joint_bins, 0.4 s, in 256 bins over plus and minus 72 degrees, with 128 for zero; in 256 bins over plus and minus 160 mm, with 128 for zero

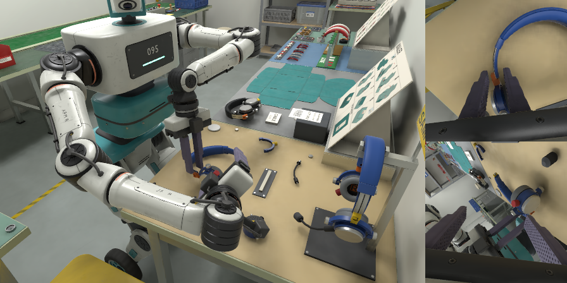R joints 69 33 -62 45 -45 110 -148, 485 -166 144, -46 82 -33, -46 -54 -71, 105. L joints 93 -1 -96 101 -99 80 -93, 358 -109 61, 16 -10 -98, 28 96 -6, 27. Torso joints 288. Base. Camera 746 -636 592, -43 71 -56, 86 52 -1

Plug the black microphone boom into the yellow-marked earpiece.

139 133 121 150 109 116 139 130 132 144 137 130 136 133 151 47 128 128 128 128
